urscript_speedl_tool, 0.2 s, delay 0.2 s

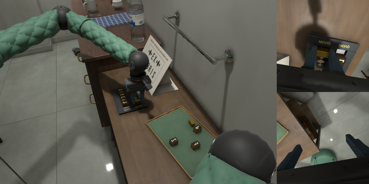R 129 493 177, 0 100 0, 0 0 -100, 110. L -49 672 753, -8 100 -3, -95 -9 -29, 29. Camera 711, -4 64 77, 100 7 0

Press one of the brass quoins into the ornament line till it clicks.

speedl(in_tool([0.002, 0.001, 0.002, 0.00, 0.00, 0.00]), a=5) # right
rq_move(0) # right
speedl(in_tool([0.002, 0.006, 0.027, 0.17, 0.01, 0.00]), a=5) # left
rq_move(221) # left
